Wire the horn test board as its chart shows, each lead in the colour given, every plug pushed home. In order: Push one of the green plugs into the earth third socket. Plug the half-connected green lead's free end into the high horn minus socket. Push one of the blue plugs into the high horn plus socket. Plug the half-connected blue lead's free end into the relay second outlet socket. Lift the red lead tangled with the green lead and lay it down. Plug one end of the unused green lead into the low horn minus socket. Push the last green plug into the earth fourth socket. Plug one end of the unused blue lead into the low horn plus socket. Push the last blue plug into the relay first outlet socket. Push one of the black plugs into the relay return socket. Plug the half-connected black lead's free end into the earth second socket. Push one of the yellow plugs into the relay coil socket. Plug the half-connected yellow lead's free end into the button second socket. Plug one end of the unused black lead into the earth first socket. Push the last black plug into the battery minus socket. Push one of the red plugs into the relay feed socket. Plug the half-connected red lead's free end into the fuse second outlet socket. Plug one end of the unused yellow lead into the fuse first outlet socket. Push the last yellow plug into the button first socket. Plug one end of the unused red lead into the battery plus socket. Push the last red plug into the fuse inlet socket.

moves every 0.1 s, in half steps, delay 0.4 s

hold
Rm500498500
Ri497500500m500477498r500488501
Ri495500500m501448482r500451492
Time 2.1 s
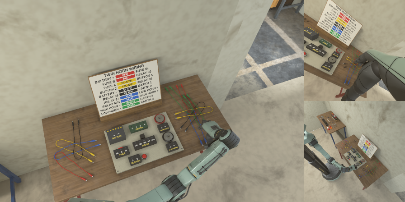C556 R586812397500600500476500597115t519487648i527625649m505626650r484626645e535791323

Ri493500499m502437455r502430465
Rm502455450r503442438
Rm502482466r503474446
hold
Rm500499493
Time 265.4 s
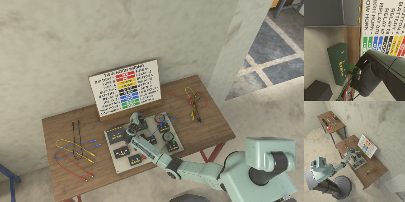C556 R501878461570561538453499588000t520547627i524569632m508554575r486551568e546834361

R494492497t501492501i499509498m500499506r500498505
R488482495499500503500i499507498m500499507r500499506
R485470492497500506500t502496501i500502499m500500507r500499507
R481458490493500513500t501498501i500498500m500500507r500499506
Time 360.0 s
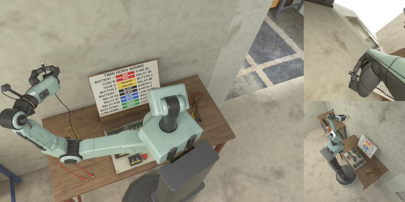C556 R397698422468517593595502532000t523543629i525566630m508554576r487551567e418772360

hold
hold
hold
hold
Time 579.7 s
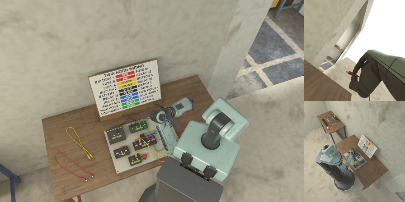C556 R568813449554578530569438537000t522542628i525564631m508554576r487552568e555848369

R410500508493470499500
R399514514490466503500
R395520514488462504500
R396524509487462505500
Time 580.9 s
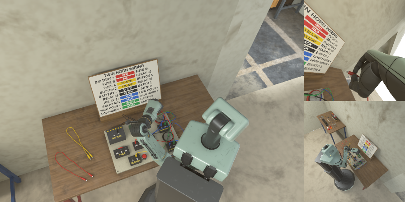C556 R515817443533584543522449583000t522542628i525564631m508554576r487552568e545847364

R432576456478466484500
R436578454478468480500
R439580453478468475500
R439582453481466472500
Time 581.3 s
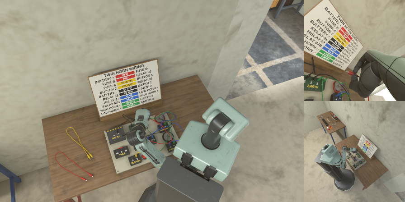C556 R498832434528589537497463593000t522542628i525564631m508554576r487552568e548848360

R439582453485464472500
R442582453485466472500
R449576459489468474500
R456570467492472480500
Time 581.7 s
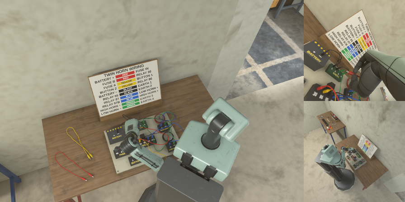C556 R485849424537587532468480593000t522542628i525564631m508554576r487552568e548848358

R470560477495482487500
R484550486496490493500
R495540494
R499532498t501508497i502492495
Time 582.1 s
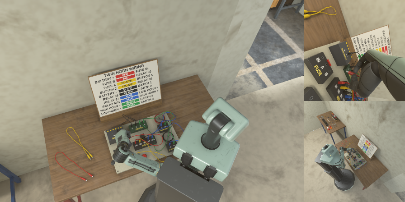C556 R475865415546581536445495583000t522542628i525564631m508554576r487552568e547848356

R500522500t501507497
R500514500t500504498i501495497m500500499r499500499
hold
R500502500
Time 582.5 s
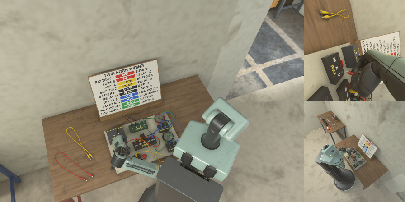C556 R473874413548580536441498581000t522542628i525564631m508554576r487552568e548848356

hold
hold
R502506504505500493500
R504512507510500488500
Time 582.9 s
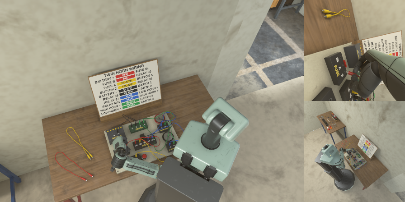C556 R473876413547580536441498581000t522542629i525564631m508554575r486552567e548849356

R505512509507500492500
R504508507
R504506507
R503506505
R502504504
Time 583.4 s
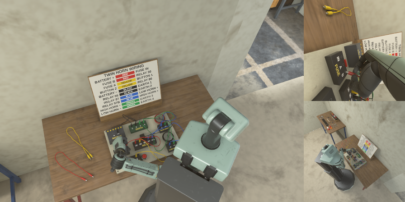C556 R473877414551576540441498581000t522542629i525564631m508554575r486552567e548848356

R499502503
hold
R500500500
R498500496504500495500
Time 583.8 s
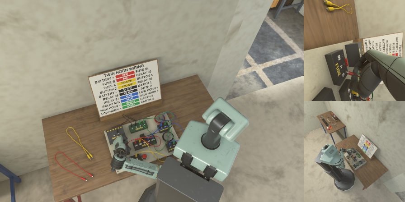C556 R474879416552576540441498581000t522542629i525564631m508554575r486552567e548848356

R494500492506500490500
R491500491508500489500
R489500492508500489500t501505498m500500501r500500501
R491500491509500486500t502506498i501494496
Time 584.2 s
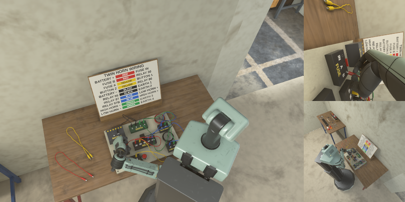C556 R474879416552575540441498581000t522542628i525564631m508554575r486552567e548848356

R490502489509500486500t502507498i501493496
R488504490508500489500t502508497i502492495
R491504491506500490500t502509496i502491494
R495504496505500493500t502510496i502490494
